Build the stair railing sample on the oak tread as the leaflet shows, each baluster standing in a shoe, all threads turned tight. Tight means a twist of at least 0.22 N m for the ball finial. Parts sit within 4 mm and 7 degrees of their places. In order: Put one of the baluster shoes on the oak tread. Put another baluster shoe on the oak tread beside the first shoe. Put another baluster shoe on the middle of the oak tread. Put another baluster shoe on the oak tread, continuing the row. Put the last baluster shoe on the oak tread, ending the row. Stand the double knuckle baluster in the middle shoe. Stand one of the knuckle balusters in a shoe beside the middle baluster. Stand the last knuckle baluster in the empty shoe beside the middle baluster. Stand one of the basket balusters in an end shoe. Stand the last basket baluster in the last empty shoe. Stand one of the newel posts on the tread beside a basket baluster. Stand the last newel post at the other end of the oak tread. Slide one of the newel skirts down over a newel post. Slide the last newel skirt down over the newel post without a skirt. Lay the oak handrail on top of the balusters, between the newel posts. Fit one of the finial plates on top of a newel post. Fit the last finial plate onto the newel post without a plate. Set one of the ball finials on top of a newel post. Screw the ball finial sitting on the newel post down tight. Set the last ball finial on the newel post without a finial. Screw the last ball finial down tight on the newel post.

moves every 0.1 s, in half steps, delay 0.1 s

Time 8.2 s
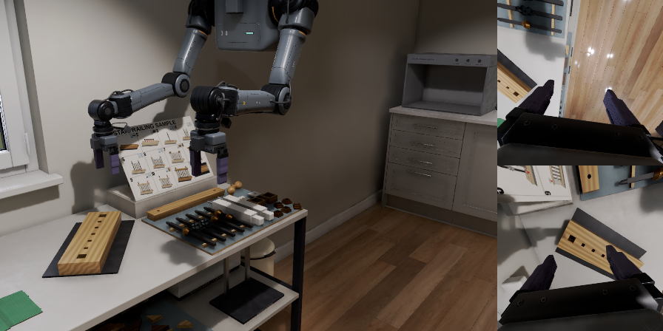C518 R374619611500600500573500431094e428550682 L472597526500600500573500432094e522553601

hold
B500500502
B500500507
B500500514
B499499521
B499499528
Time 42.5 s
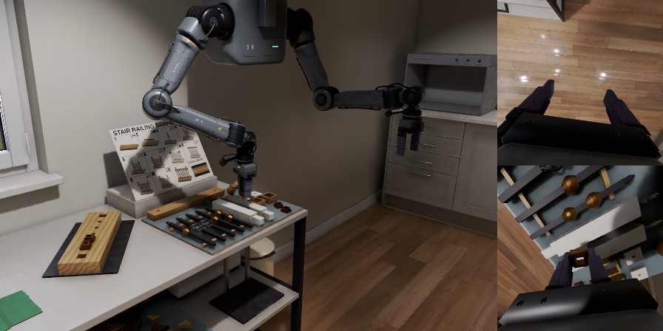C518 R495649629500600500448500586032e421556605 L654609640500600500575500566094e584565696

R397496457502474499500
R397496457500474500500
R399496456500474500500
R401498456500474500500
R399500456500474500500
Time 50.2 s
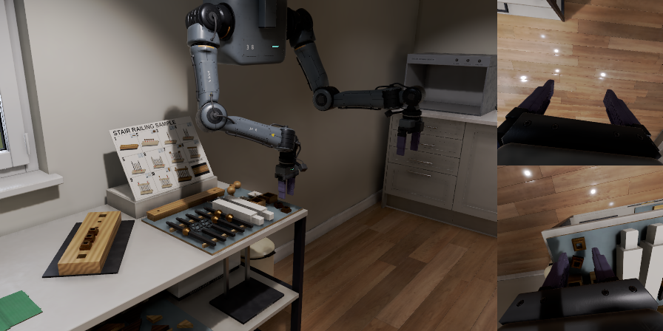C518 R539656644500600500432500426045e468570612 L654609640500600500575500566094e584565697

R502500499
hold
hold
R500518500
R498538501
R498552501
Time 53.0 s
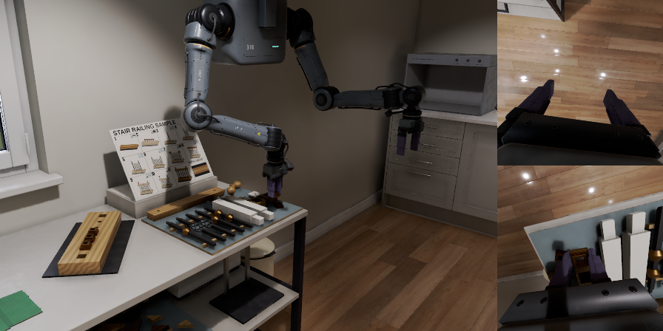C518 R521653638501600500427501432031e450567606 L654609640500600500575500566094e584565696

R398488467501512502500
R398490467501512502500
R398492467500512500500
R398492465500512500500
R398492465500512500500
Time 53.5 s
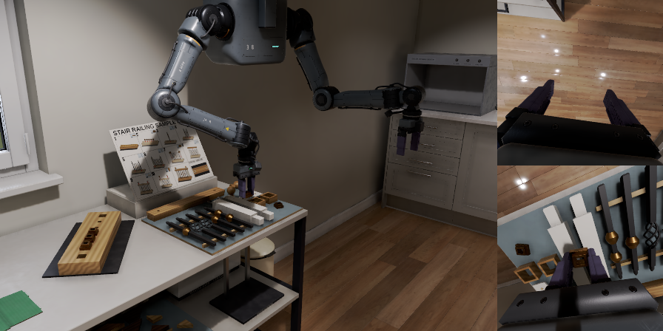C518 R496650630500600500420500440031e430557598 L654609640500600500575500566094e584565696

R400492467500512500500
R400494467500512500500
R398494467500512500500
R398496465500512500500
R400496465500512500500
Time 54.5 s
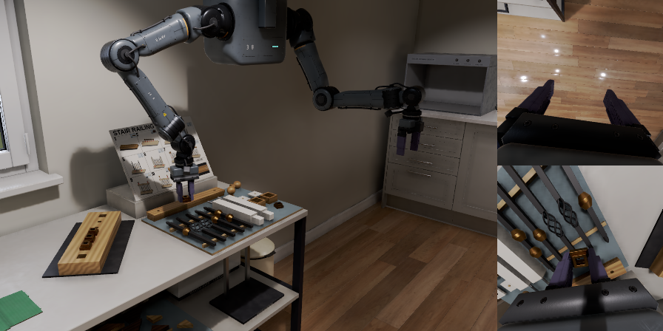C518 R437648611500600500408500461031e400514586 L654609640500600500575500566094e584565696

R399502469500512500500
R398502467498512501500
R400504465498512501500
R400506467501512502500
R398506467501512502500
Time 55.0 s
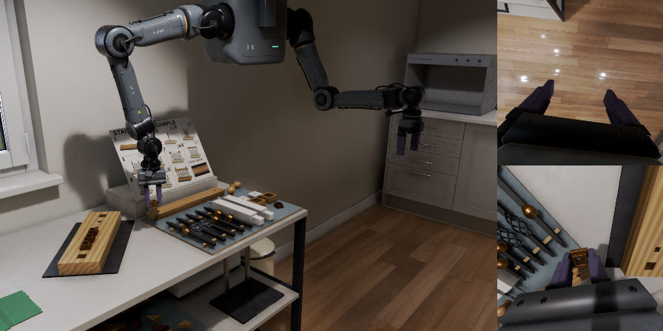C518 R409649602500600500404500472031e398506586 L654609640500600500575500566094e584565696

R400506467500512500500
R398506467500512500500
R398508467500512500500
R400510467500512500500
R402510466500512500500
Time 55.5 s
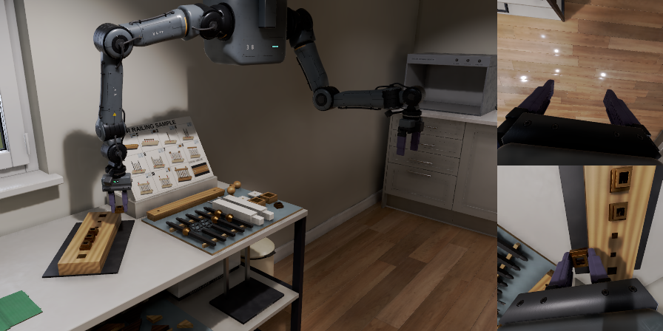C518 R381651593500600500401500483031e396507588 L654609640500600500575500566094e584565696

R407512469498512501500
R439522481499508502500
R474530495
R495526497
R498512499500500500500
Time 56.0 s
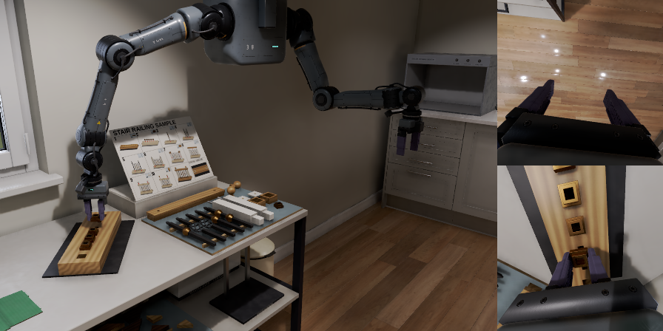C518 R367657588500600500401500489031e396515592 L654609640500600500575500566094e584565696

hold
R500502500
hold
hold
R500514500
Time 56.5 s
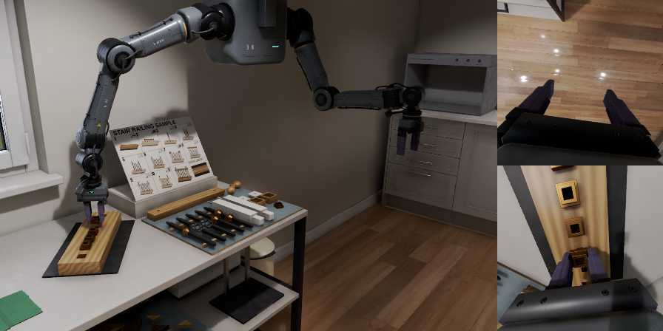C518 R367658588500600500401500489031e396517593 L654609640500600500575500566094e584565696

R499528498
R502526499498502501500
R500514500498502501510
R498508499500500500509
hold
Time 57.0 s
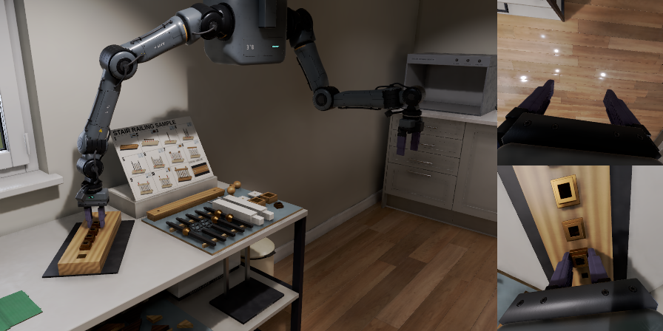C518 R367663588500600500401500490031e397523595 L654609640500600500575500566094e584565696

hold
hold
hold
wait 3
R500476500
R507456502500498500500
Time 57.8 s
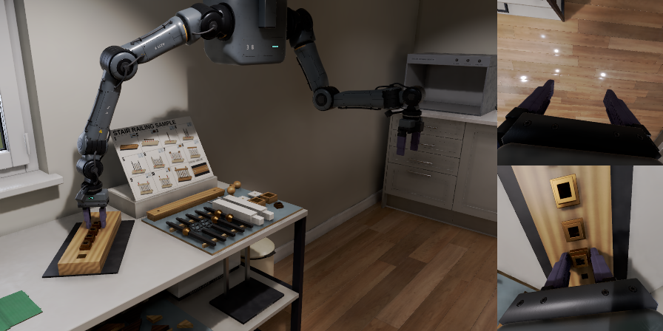C518 R367663588500600500401500489040e396521594 L654609640500600500575500566094e584565696

R534454512500488500500
R570466529500478500504
R591478540500472500500
R594486541500468500500
R596490541499468498500
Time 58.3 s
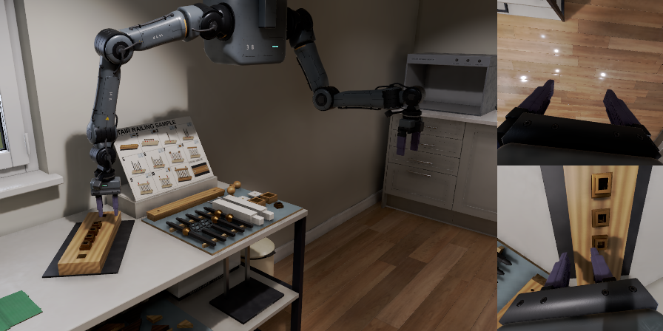C518 R383653594500600499404499472040e396508588 L654609640500600500575500566094e584565696

R598492540501468498500
R598494542502468499500
R600494540500470500500
R598494540500470500500
R598494540500468500500
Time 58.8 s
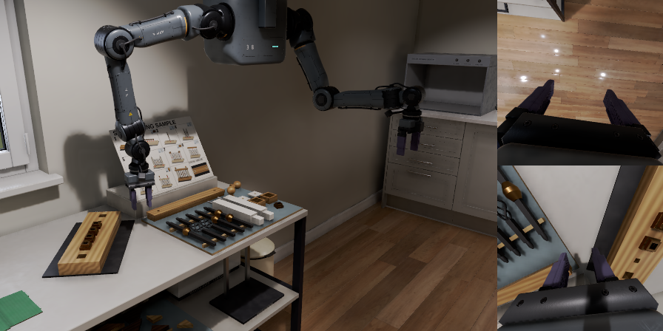C518 R407651604500600499415500447044e397508587 L654609640500600500575500566094e584565697

R598496542500468500500
R598498542500468500500
R598498540502468499500
R598498540502470499500
R598500540500470500500
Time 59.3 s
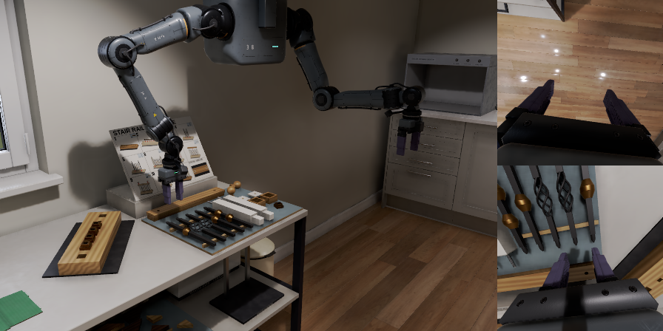C518 R437649616500600500437500422044e400518588 L654609640500600500575500566094e584565697

R598502540500468500500
R598502540500468500500
R598502542500468500500
R598502542500470500500
R598504540500470500500e554572510
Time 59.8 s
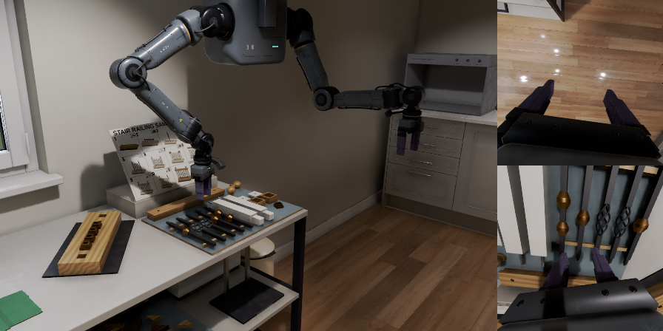C518 R461650627500600500461500408044e406533591 L654609640500600500575500566094e584565697

R598506540500468500500e562572515
R598506540500468500500
R598506542500470500500
R598508540500468500500
R596508541501468502500
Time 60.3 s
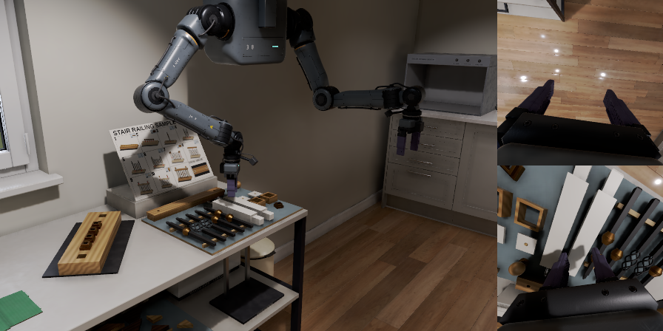C518 R491651639501600499493499400044e427556598 L654609640500600500575500566094e584565697

R598508540501470502500
R598510542502470499500
R598512540500468500500
R593512539500468500500e592534542
R589510538500472500500e587524539
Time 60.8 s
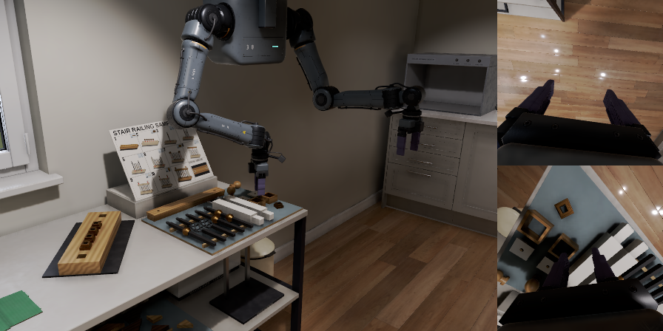C518 R515654648500600500520500402044e448567607 L654609640500600500575500566094e584565697

R570508529500478500500e574514528
R551506520500484500500e555506519
R528504511500490500500
R515502509
hold
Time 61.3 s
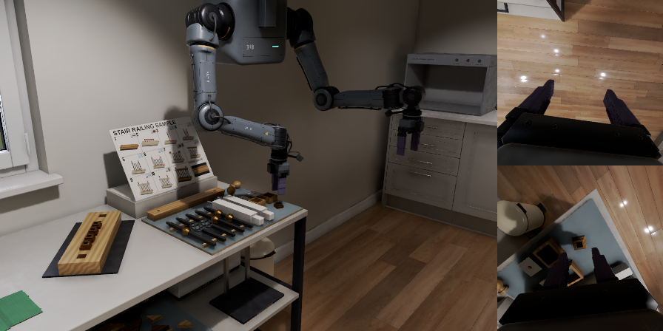C518 R532656656500600500539500408044e465571614 L654609640500600500575500566094e584565697

hold
hold
R500516500
R500536500
R499552498
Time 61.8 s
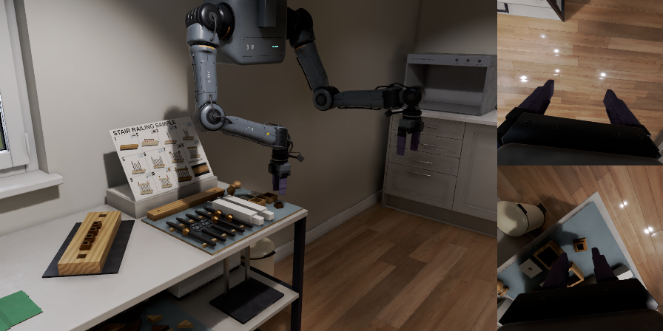C518 R533659656500600500539500408044e468571613 L654609640500600500575500566094e584565696

R498560499502500499500
R498554499
R499538498
R502518499
R500506500
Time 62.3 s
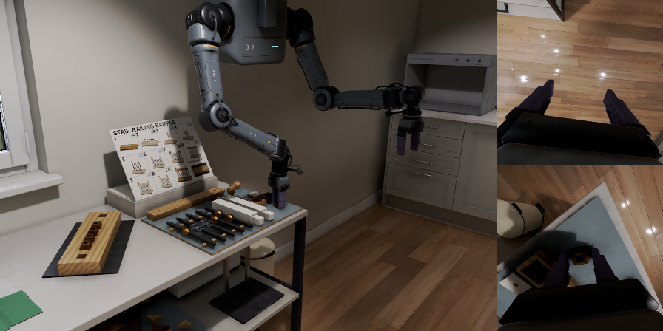C518 R533671656500600500539500408044e472570613 L654609640500600500575500566094e584565697

hold
R498500501500500500476
hold
hold
R500502500
hold
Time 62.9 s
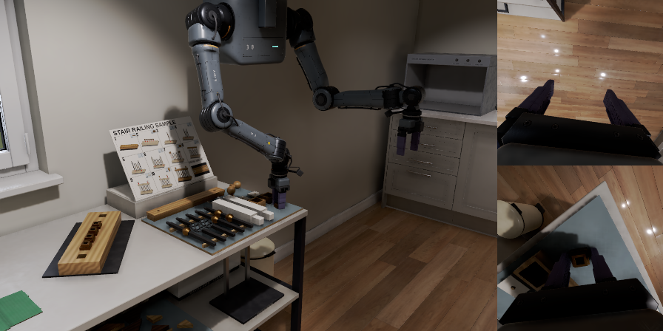C518 R533672656500600501539500408032e472570613 L654609640500600500575500566094e584565696

hold
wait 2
R500476500
R498446499e472502495
R484424494e451504496
R466418488
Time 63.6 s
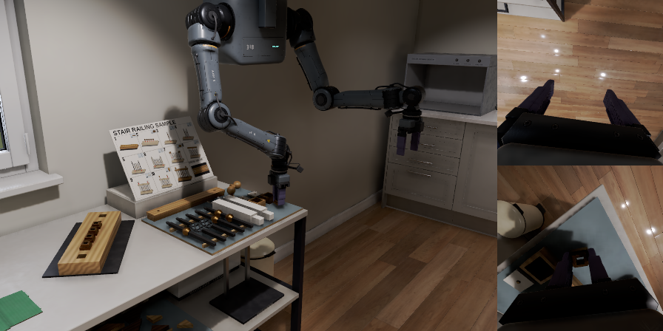C518 R532664656500600501539500408032e466570612 L654609640500600500575500566094e584565696

R436440478500504500500
R409470468498506501500
R395484464499506502500
R395486464e410460449
R395488464500504500500e413450447
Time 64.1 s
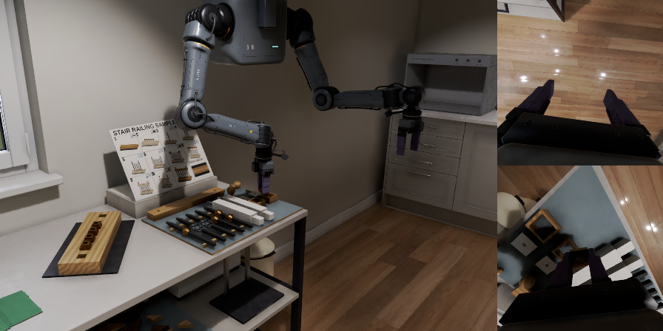C518 R511652648500600500535500406032e443564602 L654609640500600500575500566094e584565696

R394490466500506500500
R395490464500506500500
R397490463500506500500
R397492463500506500500
R394494466500504500500
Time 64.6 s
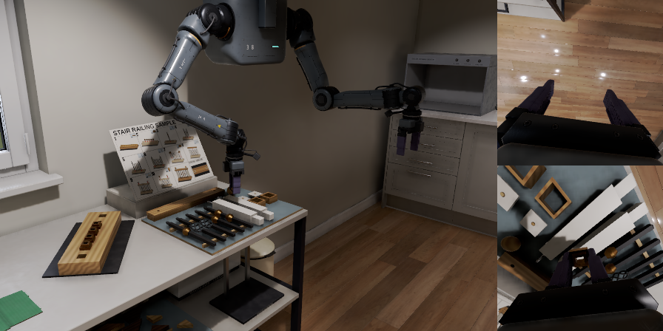C518 R485650640500600500531500405032e427550590 L654609640500600500575500566094e584565696

R396494466500504500500
R395494464500506500500
R396496466
R396498466500504500500
R397500463500506500500
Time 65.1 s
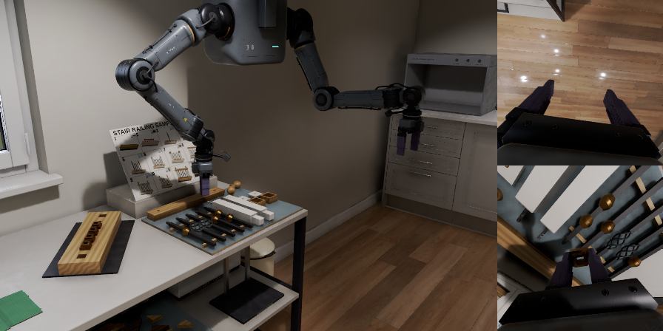C518 R456648630500600500526500404032e411530584 L654609640500600500575500566094e584565696

R395500464499506498500
R395500464499506498500
R396500466500506500500
R396502466
R396504466500504500500
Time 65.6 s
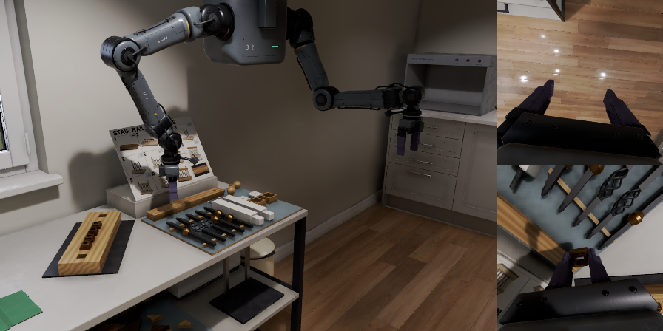C518 R427648621500600500521500402032e402514584 L654609640500600500575500566094e584565696

R395506464500506500500
R395506464498506501500
R396506466499506502500
R396506466501506502500
R397508463500504500500
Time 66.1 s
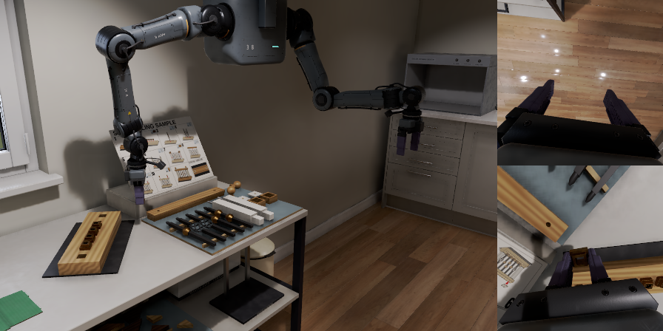C518 R398650611500600500516500401032e398508585 L654609640500600500575500566094e584565696

R396510466500504500500
R396512468500506500500
R404514468
R438522477500502500500
R473530491
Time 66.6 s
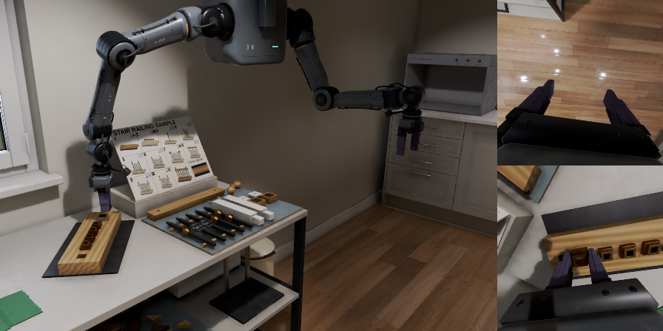C518 R368653601500600500512500401032e398516590 L654609640500600500575500566094e584565696

R493526498499502502500
R496514499
hold
hold
hold
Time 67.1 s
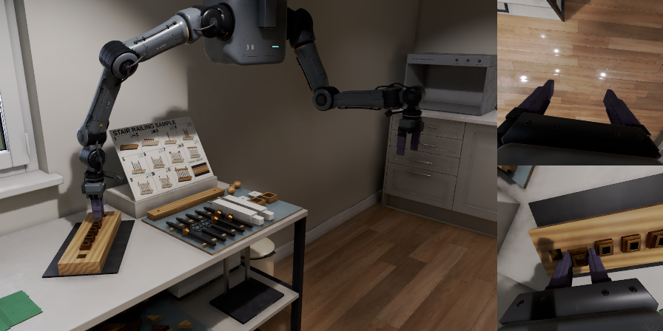C518 R366658601499600500511500401032e398520591 L654609640500600500575500566094e584565696

hold
R500514500501500498500
R500528500
R502526501
R500516500500500500510
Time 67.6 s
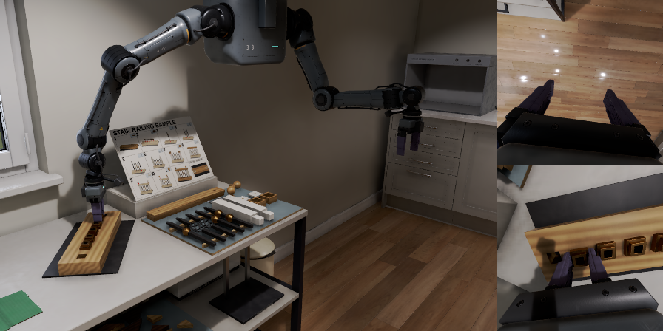C518 R366661601501600501511500401032e399524593 L654609640500600500575500566094e584565696

R498508499500500500509
hold
hold
R500502500
hold
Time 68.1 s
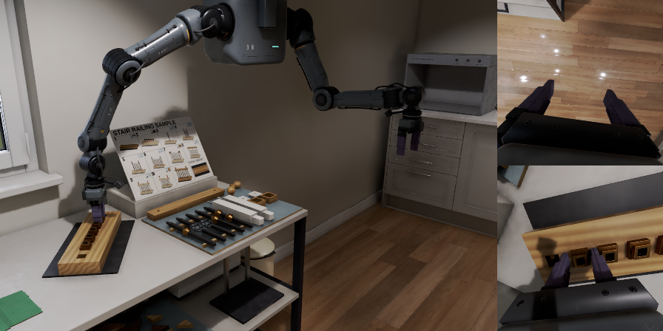C518 R366663601501600501511500401041e399526594 L654609640500600500575500566094e584565696

hold
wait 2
R500476500
R506452500
R538450502497506495500
R579464508497514488485
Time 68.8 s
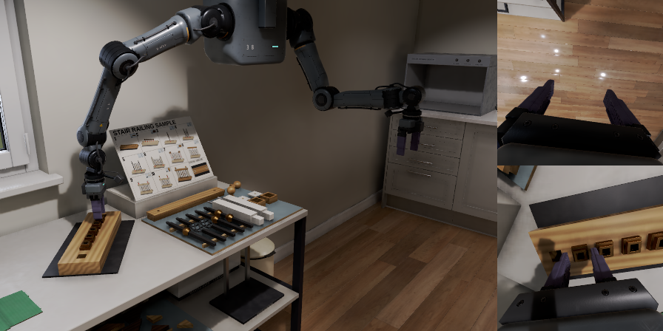C518 R367656600501600500510500401041e398521591 L654609640500600500575500566094e584565696

R603476514496520486500
R608484510496520485500
R611488512496520485500
R611490512496520485500
R611492512496522485500
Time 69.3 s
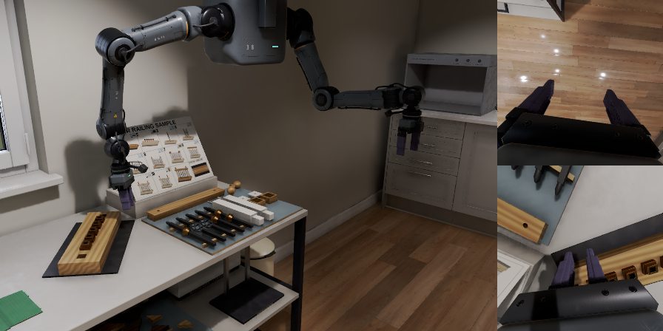C518 R399650604515599494490495401026e398510587 L654609640500600500575500566094e584565696

R610494510496522485500
R610496510496520485500
R611498512494520485500
R611498512494522485500
R609500512496520485500e516538500
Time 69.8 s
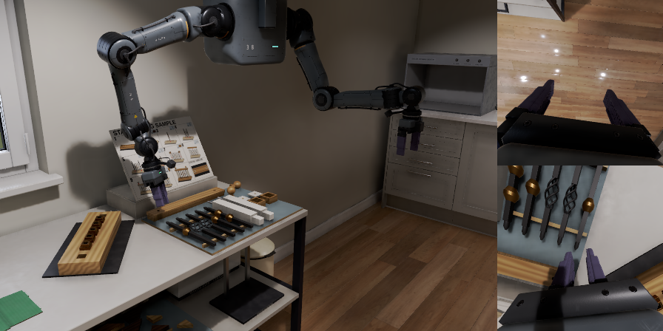C518 R426649606525596486471493405026e399513587 L654609640500600500575500566094e584565697

R608504510496520485500
R610506510496520485500
R607508513496520485500
R608508510494522485500
R608510510494522487500
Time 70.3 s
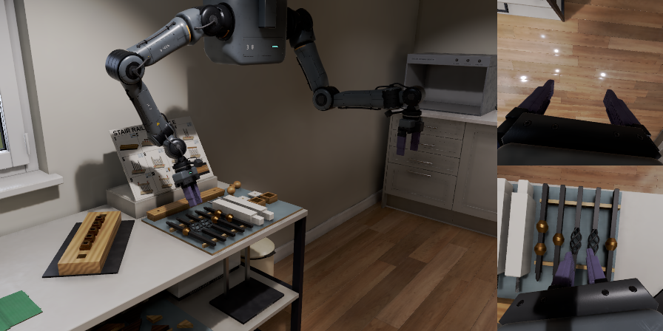C518 R456651609535591476452495412026e404526588 L654609640500600500575500566094e584565697

R606514511496520486500
R604516510496520485500
R600516509494520485500
R579512508495516489500
R553508506498510494500
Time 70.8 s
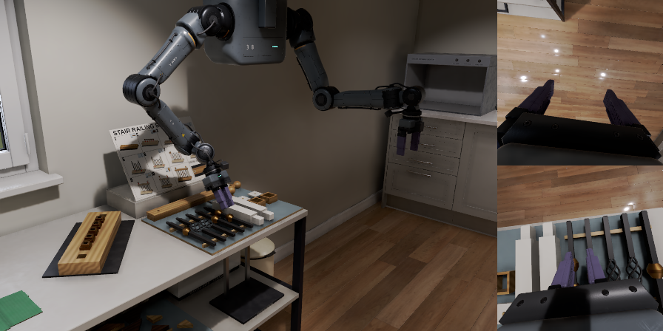C518 R484655612541584465435499424026e413545596 L654609640500600500575500566094e584565697

R529504501499506496500
R516502500
hold
hold
hold
R498524501
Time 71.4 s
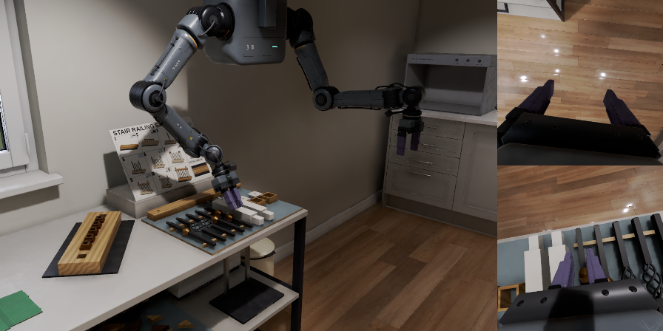C518 R490656612541583462433500426026e417550599 L654609640500600500575500566094e584565696

R499550502
R501558502
R500550500
R498530501
hold
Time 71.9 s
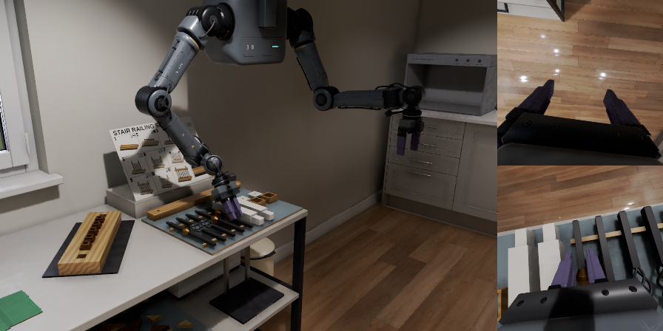C518 R490667612542583462433500426026e421555603 L654609640500600500575500566094e584565697

R500500500
R499500498500500500475
hold
R500500500
hold
hold
